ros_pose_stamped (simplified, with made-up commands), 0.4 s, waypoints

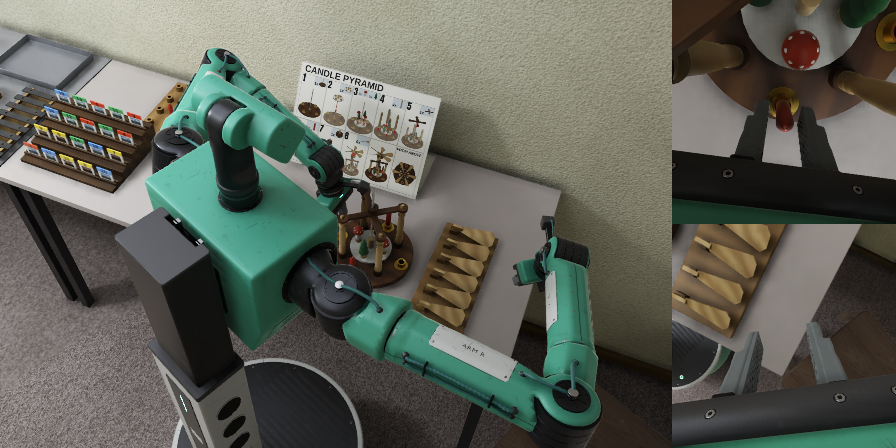R 526 -381 214, 21 35 -91, 85 -52 0, 40. L 421 114 73, 5 -20 -98, -96 -27 0, 26. Base. Camera -389 -718 1473, 44 46 -77, 72 -70 -1
right_pose: {position: {x: 0.5258, y: -0.3813, z: 0.2145}, orientation: {x: -0.853, y: -0.477, z: -0.183, w: 0.105}}
right_gripper: {position: 0.0398}
left_pose: {position: {x: 0.4206, y: 0.1137, z: 0.0727}, orientation: {x: 0.791, y: -0.602, z: 0.083, w: 0.064}}
left_gripper: {position: 0.0264}
base: {forward: 0.0000, left: 0.0000, turn_left: 0.000}

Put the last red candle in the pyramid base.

right_pose: {position: {x: 0.5259, y: -0.3813, z: 0.2143}, orientation: {x: -0.853, y: -0.477, z: -0.183, w: 0.104}}
left_pose: {position: {x: 0.4206, y: 0.1237, z: 0.1094}, orientation: {x: 0.792, y: -0.602, z: 0.079, w: 0.064}}
left_gripper: {position: 0.0294}
